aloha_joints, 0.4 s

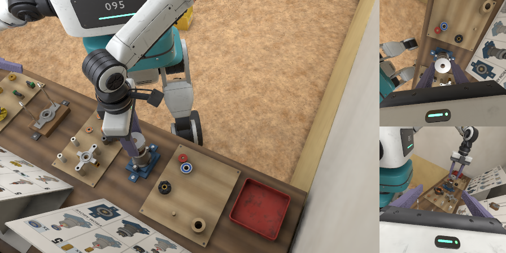R joints -21 59 53 118 -42 91 -57, 304 -285 224, 20 91 -36, 98 -17 11, 128. L joints 132 2 -127 85 -40 68 138, 450 0 123, 0 0 -100, 99 -17 0, 50. Torso joints 254. Camera 842 119 788, -53 3 -85, 14 99 -6
[2.307, 0.032, -2.223, 1.477, -0.701, 1.193, 2.412, 0.39, -0.369, 1.037, 0.931, 2.067, -0.728, 1.581, -0.995, 1.00, 0.254]

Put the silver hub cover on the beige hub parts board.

[2.317, 0.033, -2.213, 1.463, -0.693, 1.218, 2.405, 0.31, -0.370, 1.036, 0.931, 2.068, -0.729, 1.581, -0.995, 1.00, 0.254]
